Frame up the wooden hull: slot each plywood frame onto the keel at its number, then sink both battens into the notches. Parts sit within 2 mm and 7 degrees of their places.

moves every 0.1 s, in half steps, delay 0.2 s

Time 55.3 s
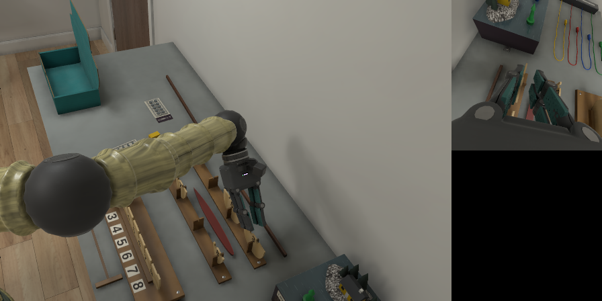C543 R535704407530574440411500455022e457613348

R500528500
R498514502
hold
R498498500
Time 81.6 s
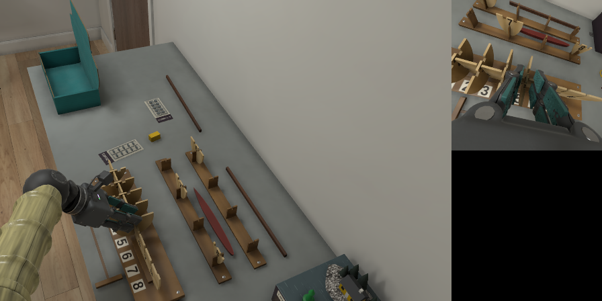C543 R458708408559575529545500411022e433622279

R498478500
R500458504500504500500
R510454525500516500500
R523462548500526500500
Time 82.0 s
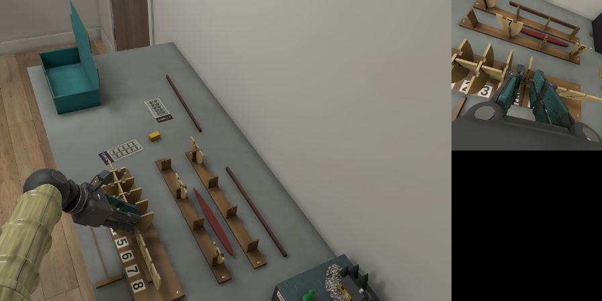C543 R459706408559575529545500411022e432622278

R530480565498534500500
R529494568500538500500
R529498568500538500500
R532500565500538500500
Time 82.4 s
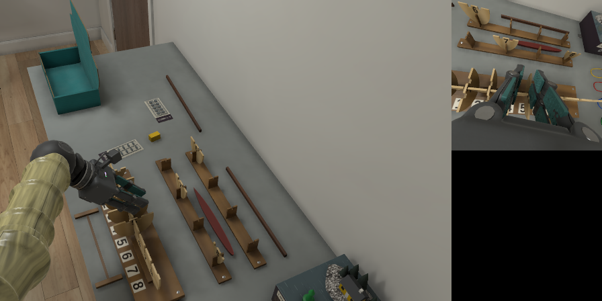C543 R463698417563575518528499404022e440608296

R530500565500538500500
R530500565500538500500
R529500568500538498500
R529500568500536498500
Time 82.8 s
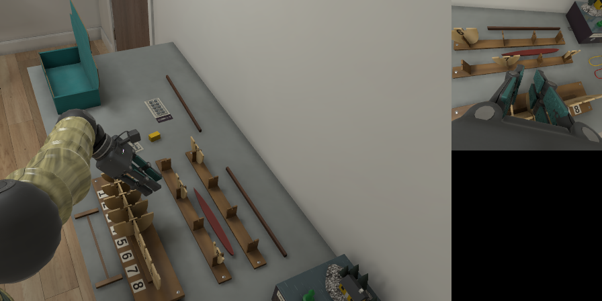C543 R470698431566575499499499400022e449599326

R530500565500536500500
R532498563502538500500
R530500563502538500500
R528500566500538500500
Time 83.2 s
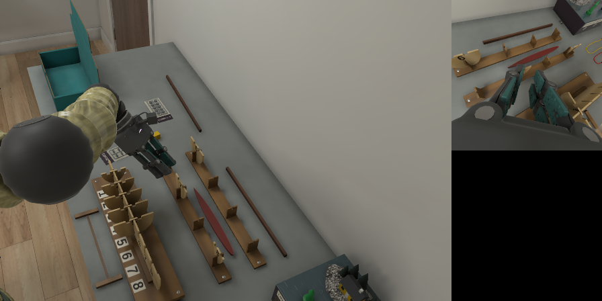C543 R477699446563575480470499405022e452597352

R528500566500538498500
R530500565500536498500
R528500566500536500500e495536589
R528500566500536500500
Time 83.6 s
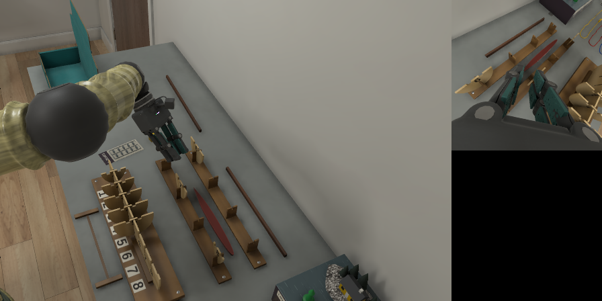C543 R484699460554575462443499418022e452601374

R530502563500538498500
R530502563502536498500
R526512558502532498500
R523526548500526498500
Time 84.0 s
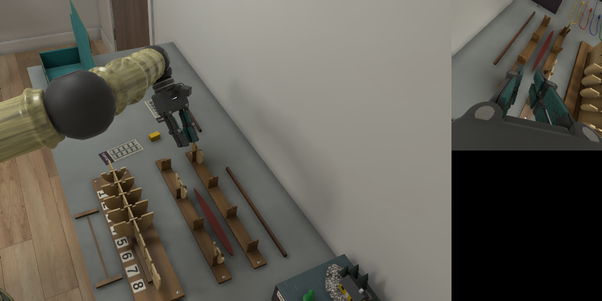C543 R491699474541575447422499438022e450609395

R515544531500516498500
R508554515500508498500
R502546504
R500532500
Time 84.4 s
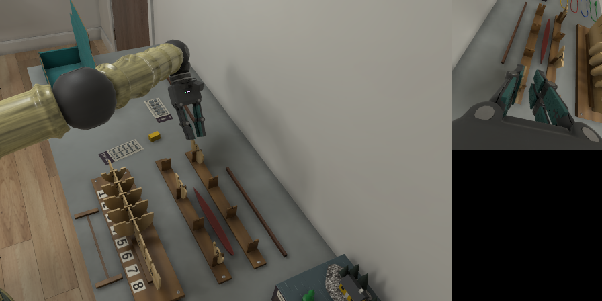C543 R496705485530574440411499455022e446620411

R500514498
hold
hold
R500500500
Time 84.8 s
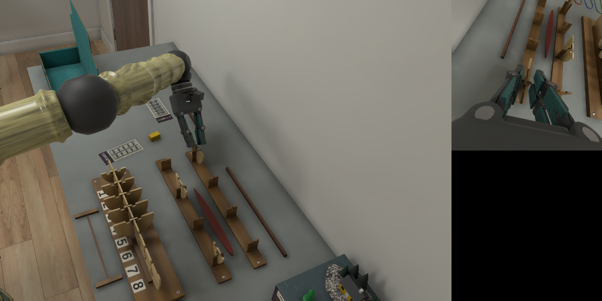C543 R496712486529574440410500456022e446625413

hold
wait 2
R498500500500500500478
hold
hold
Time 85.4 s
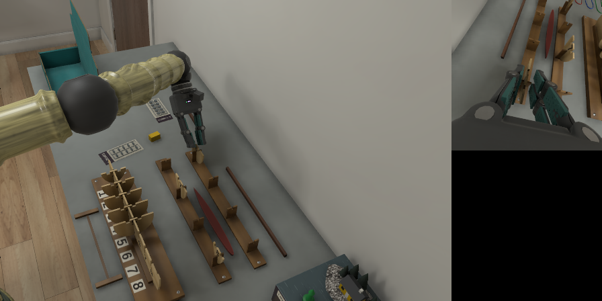C543 R496712486530574440410500456022e446625413

hold
hold
hold
hold
hold
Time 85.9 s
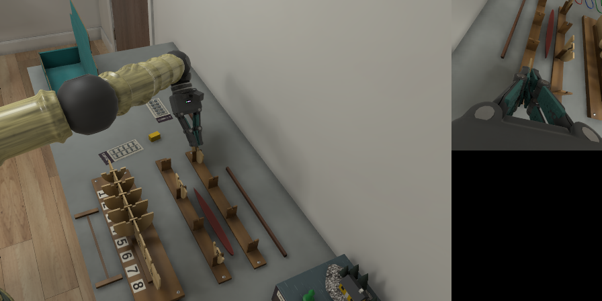C543 R496712486530574440410500456003e446625413

R500480500
R500458500
R498434498
R498418496500498500500
R492412485500492500500e492422475
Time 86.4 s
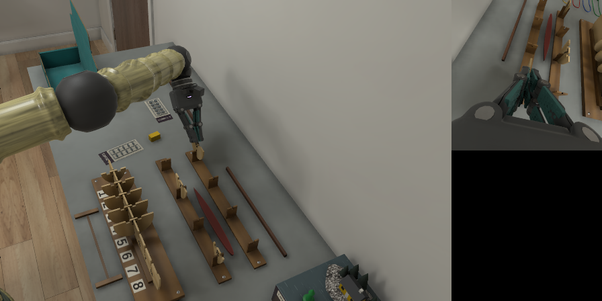C543 R496706486530574440410500456003e446622413

R487418469500484500500e494410456
R481444450500476500500
R477474434500468502500
R477494428498464502500
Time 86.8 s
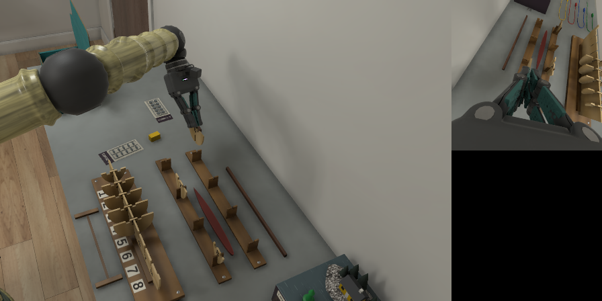C543 R494689481536574443415501447003e445606406

R475498430498464502500
R473498432500464500500
R475500430500464500500
R475500428500466502500
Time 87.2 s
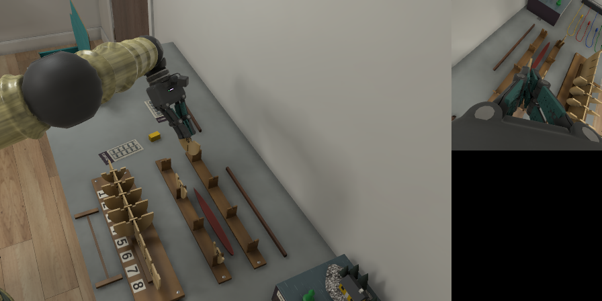C543 R489687465549574455433500426003e448595385

R475500430498466502500
R473500430498464500500
R473498430500464500500
R473498430500464502500
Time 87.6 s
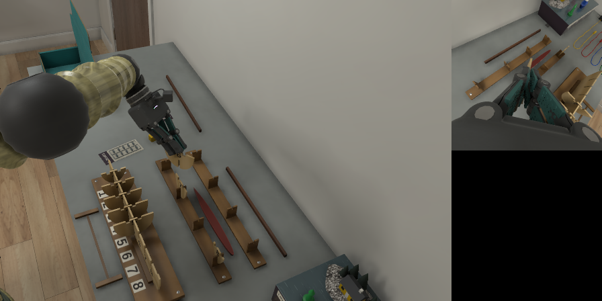C543 R483687449559575470456499410003e449590362

R475500430498466502500
R475502430498466500500
R473500430500464500500
R473498430500464500500
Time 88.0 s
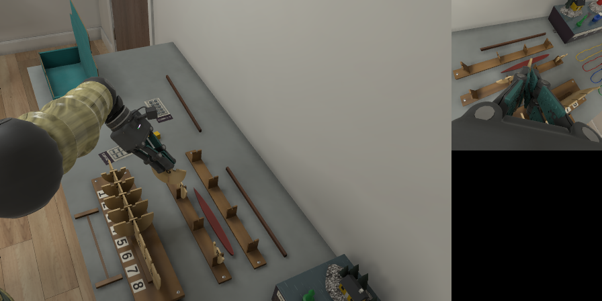C543 R477687434565575487482499402003e447589337

R473498428500464500500e469546362
R475500430498466500500e464560359
R475500432498466500500e454568362
R476500438500468500500
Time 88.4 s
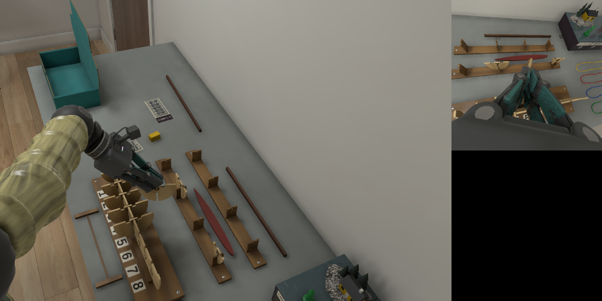C543 R471687418566575506510500400003e441595308

R476500444500472500500
R481504450500474500500
R484508455498478500500e451612408
R487512467500484500500
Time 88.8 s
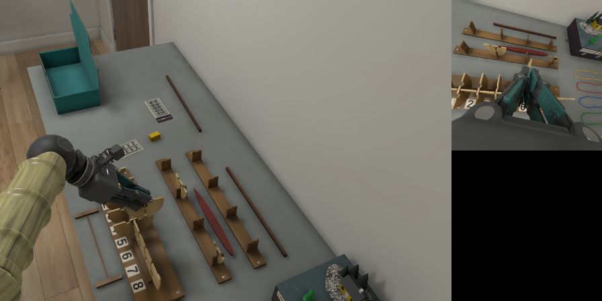C543 R466687405562575522533500406003e430612279

R492516481500490500500
R495512492500494500500
hold
hold
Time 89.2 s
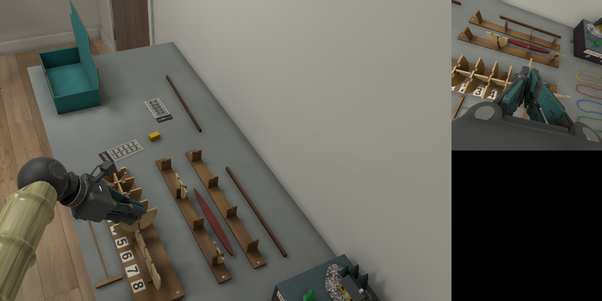C543 R464690399559575529544500410003e421633263

hold
R500500502
hold
hold
hold
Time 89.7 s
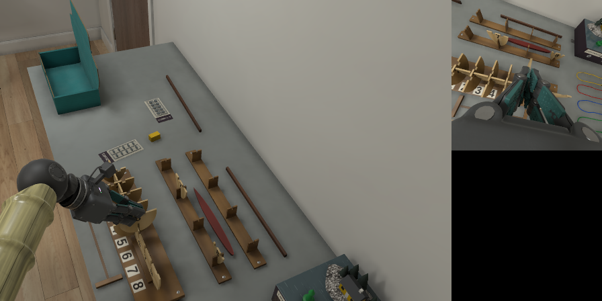C543 R463690398559575529544500410003e420634262

hold
R500508500
R500520498
R500528498
R498534500
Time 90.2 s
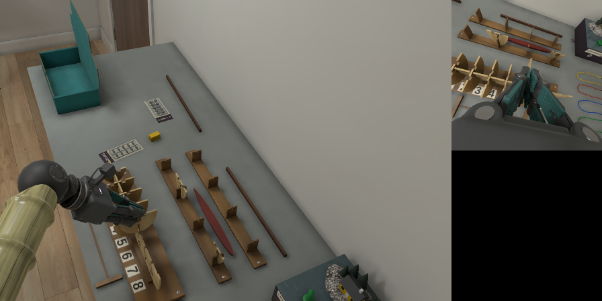C543 R464692398559575529544500410003e421634263

R498538502
R500538502
R500536500
R498536500
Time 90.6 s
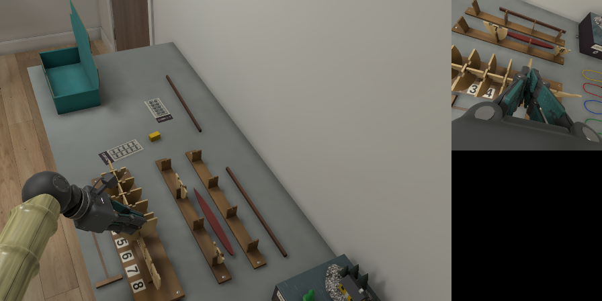C543 R464700398559575529544500410003e421634263

R498530500498500500500
R498522500498500500516
hold
R500502500
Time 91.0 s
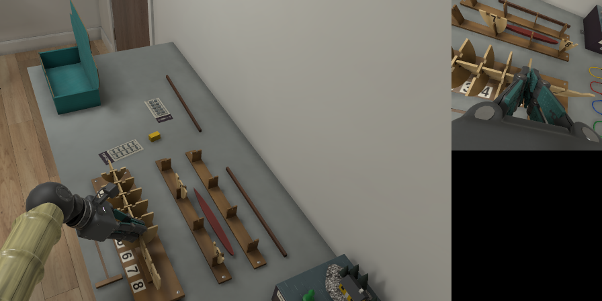C543 R464707398559575529544499410004e423633265

hold
hold
hold
hold
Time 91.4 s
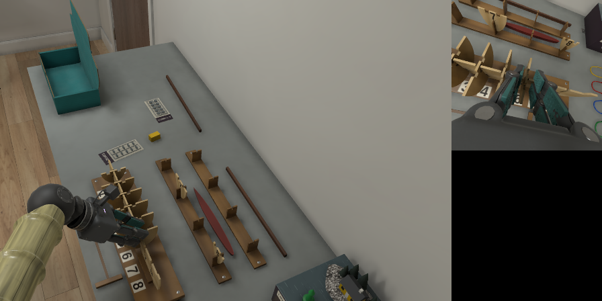C543 R464708398559575528544499410022e424633266

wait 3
R498480500
R500460504500502500500
R506454518500514500500
R515460531500526502500
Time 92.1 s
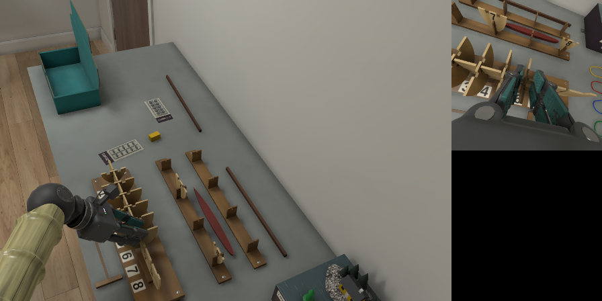C543 R464706398559576528544499410022e423633265

R518478542500534502500
R516492545500538502500
R518498544500538500500
R520502542500538502500
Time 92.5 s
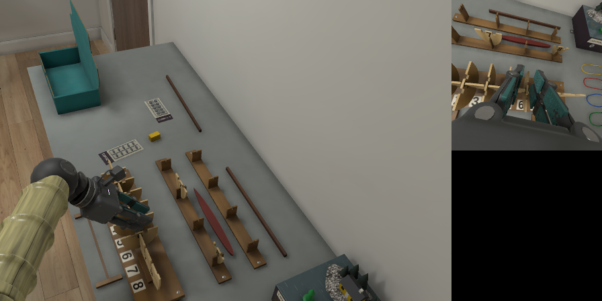C543 R467698403562576518528500404022e432617278

R518502542500538502500
R518498542500536502500
R518498544502536500500
R518500544502538500500
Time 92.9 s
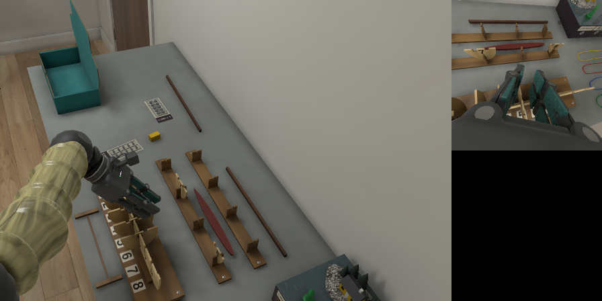C543 R471699412564577499499500400022e443603304

R518502540500538502500
R518500540500536502500
R518498540500536502500
R518498540500538502500
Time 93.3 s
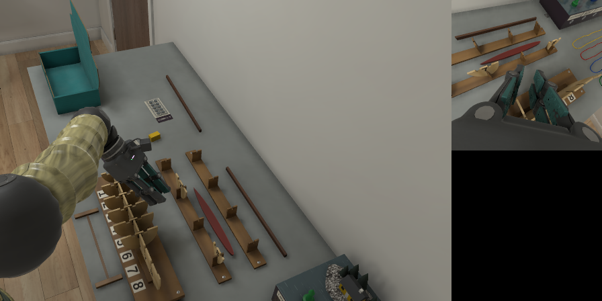C543 R475699422561577482470501405022e449598326

R518500542502538502500
R518502542502536500500
R518500542500536500500
R518500542500538502500
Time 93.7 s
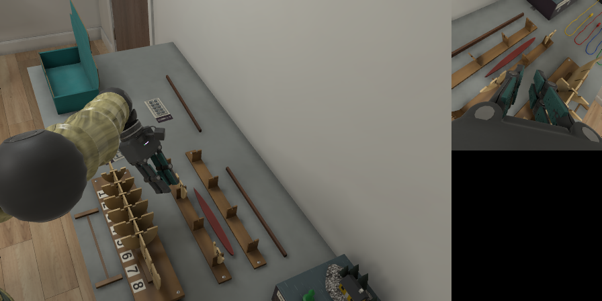C543 R479699431552578465444501417022e452598344

R516500543500538502500
R518502540500536500500
R516514537502534500500
R513524533502528500500
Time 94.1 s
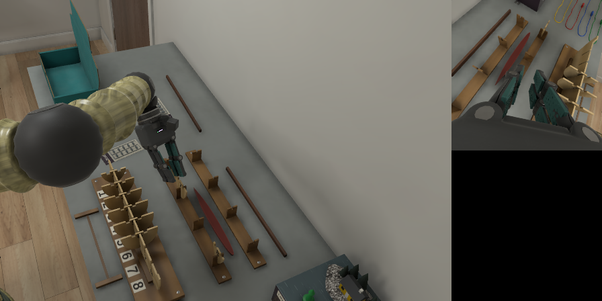C543 R484699440539578452423500437022e453600361

R510540521500518500500
R505552512500510500500
R500546504
R500532500e506524501
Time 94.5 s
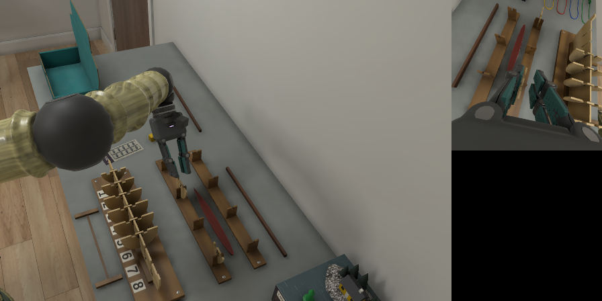C543 R487705447528579445411500455022e454606372

R498514500e504514498
hold
hold
R500500500
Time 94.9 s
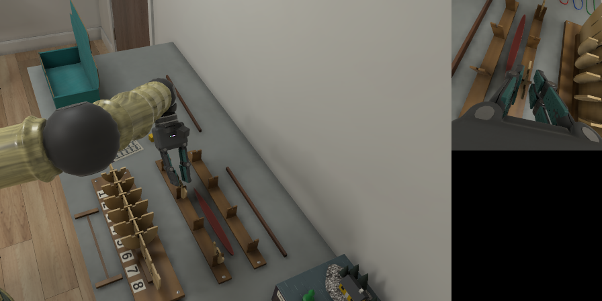C543 R487712448527579444410500456022e455611374

hold
hold
hold
R498498500500500500478
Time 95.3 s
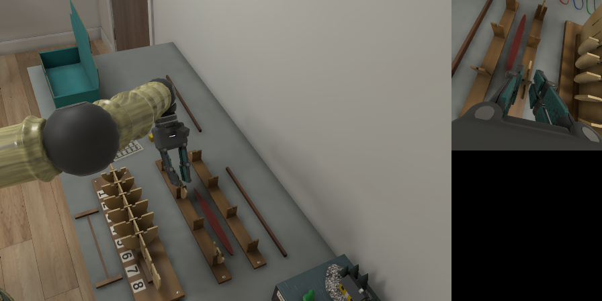C543 R487712448527579445410500456022e455611374

hold
hold
hold
hold
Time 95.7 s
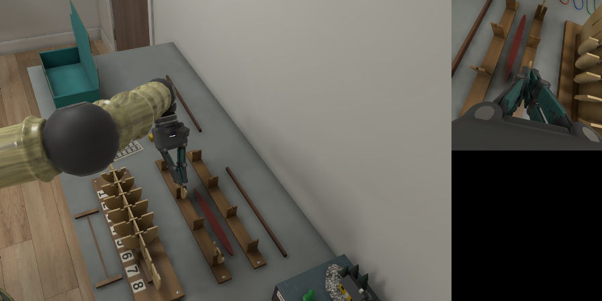C543 R487712448527579445410500456003e455611374

hold
R500482500
R500460500
R498436500
R498422498500498500500
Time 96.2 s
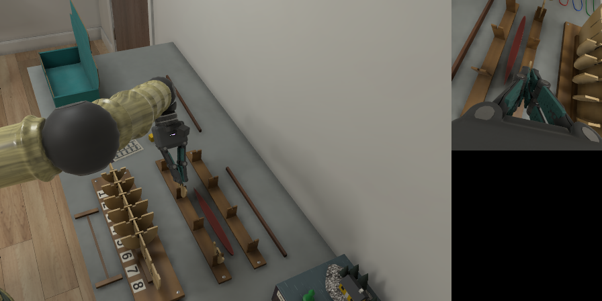C543 R487710448527579445410500456003e455610374

R495414488500492500500
R494418476500484500500
R491446465500474500500
R486476457498468500500
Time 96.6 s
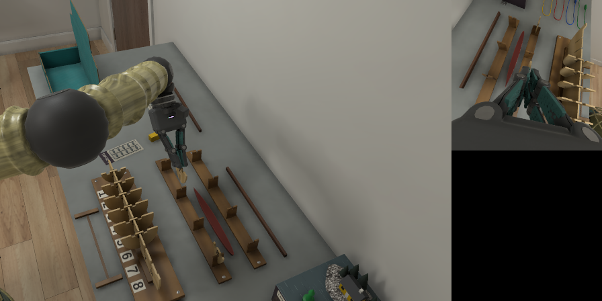C543 R486693446530579446412500452003e453601369

R487494453498466500500e497492426
R487498453500464500500
R485498453500464500500
R486498455498466502500
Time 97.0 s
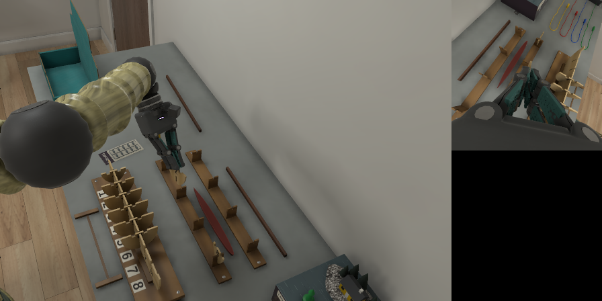C543 R484688436542579455427500432003e451595354

R486500455498466502500
R485500453500466500500
R485500453500466500500
R485500453500464500500
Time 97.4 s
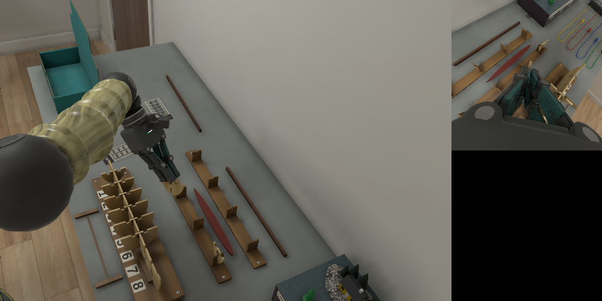C543 R481688426552579468448499414003e449594336

R486500455500464500500
R485500453500466500500
R485498453500466500500
R485500453498464500500
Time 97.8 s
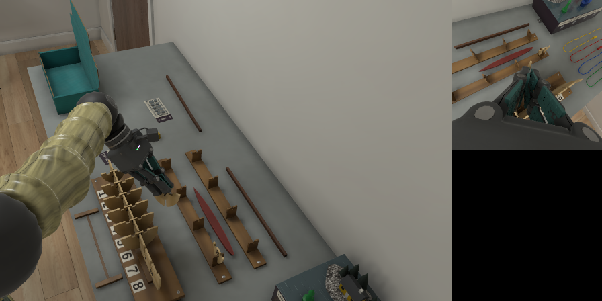C543 R478688416559579484474500404003e445597316

R483500453498464500500
R483500453500466500500
R485498453500466500500
R485500453500464502500
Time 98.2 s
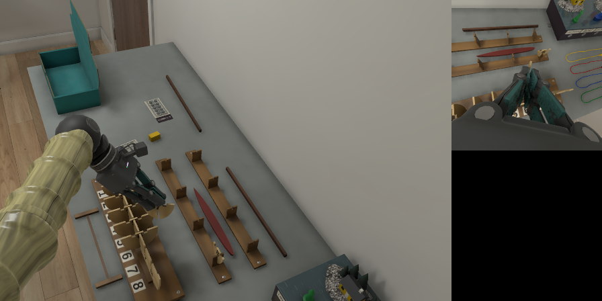C543 R474688406561579500501499400003e438606293

R485500453500464502500
R486500455500466500500
R486504461500470498500
R487510469500476498500
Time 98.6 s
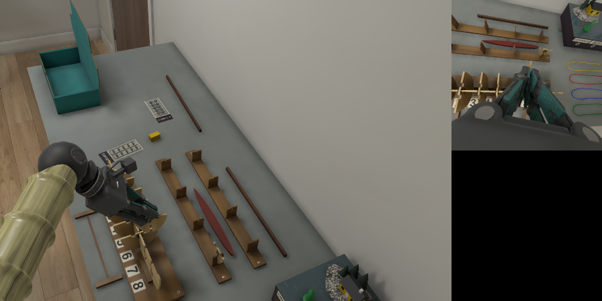C543 R471688394557580518531500405003e422631265

R492514479498484500500
R495516488498490500500
hold
hold
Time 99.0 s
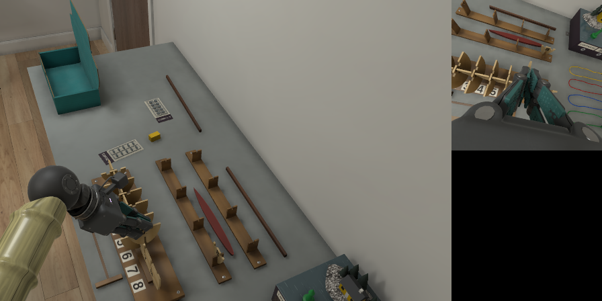C543 R469690389555580526543499410003e415645257

hold
R500500500
R500500500
hold
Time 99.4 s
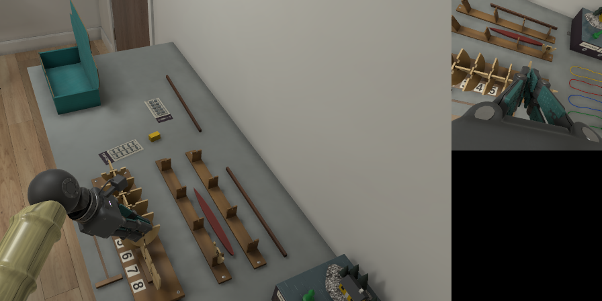C543 R469691389554580526544499410003e414647256

hold
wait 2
R500512500
R500526502
R498536502
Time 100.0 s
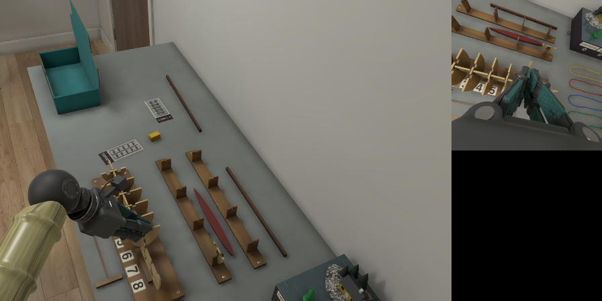C543 R469691389554580526544499410003e414647256

R498540500
R498544500
R500544500
R500538502
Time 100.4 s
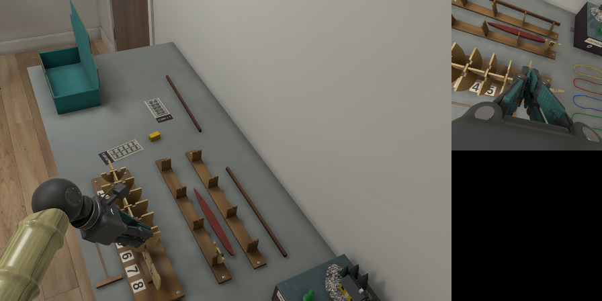C543 R469698389554580526544499410003e414648256

R498528500500498502516
R498514500
R500504500500500500500
hold
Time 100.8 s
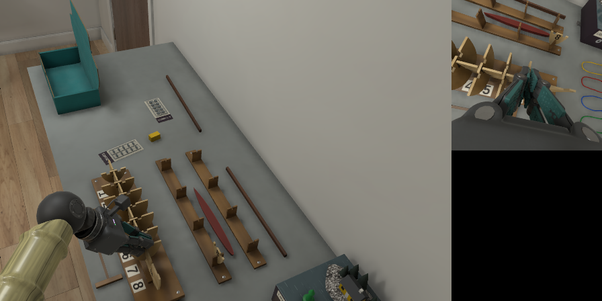C543 R469707389554580526544500410005e414648256

hold
R498500500
hold
hold
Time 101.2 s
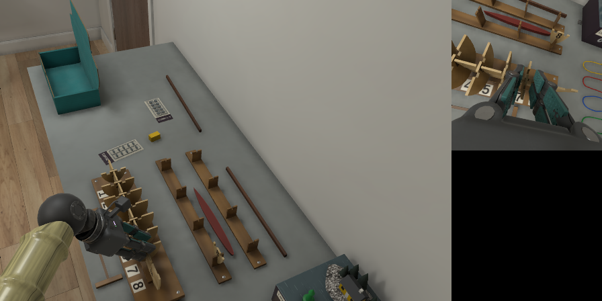C543 R469707389554580526544500410022e414648256

hold
hold
hold
hold
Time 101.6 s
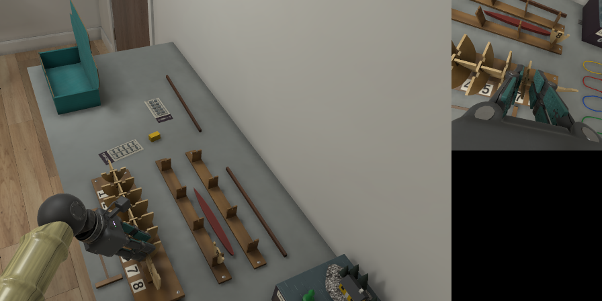C543 R469707389554580526544500410022e414648256

hold
hold
R500478502
R502458502500502500500
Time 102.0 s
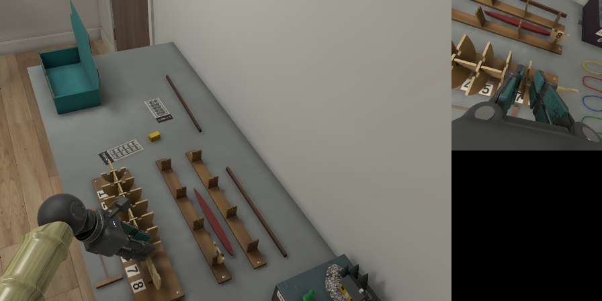C543 R469707389554580526544500410022e414648256

R512454503500514500500
R525460506500528500500
R535478509500534500500
R537494508500536498500
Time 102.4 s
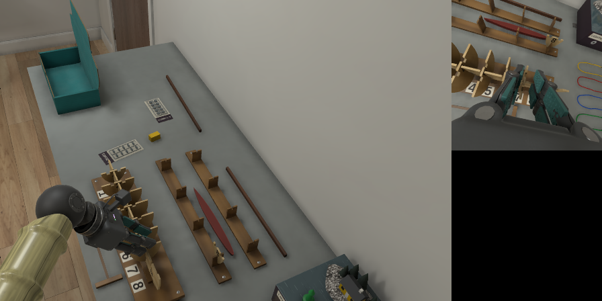C543 R470701389555580524540500408022e415645257

R537500506500538498500
R537500506500538500500
R535500507500538500500
R535498507498538500500
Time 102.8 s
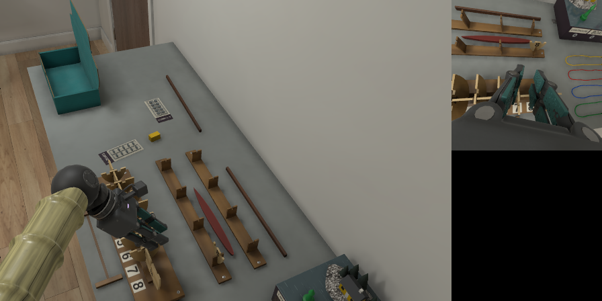C543 R478698390560580508514500401022e426627269

R537498506498538500500e539456567
R537500506500538500500
R535500507500538498500
R535498507500536498500
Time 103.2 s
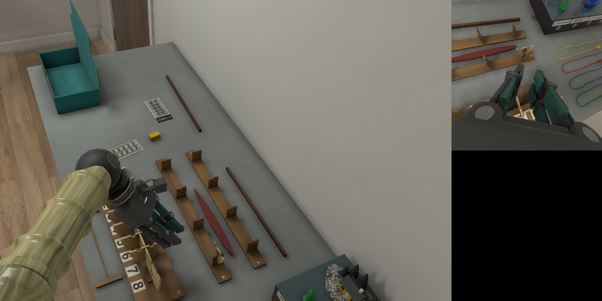C543 R486698391560580490485499401022e435615284

R535498509500536500500
R537500506500538500500
R537500506500538500500
R535500507500538500500
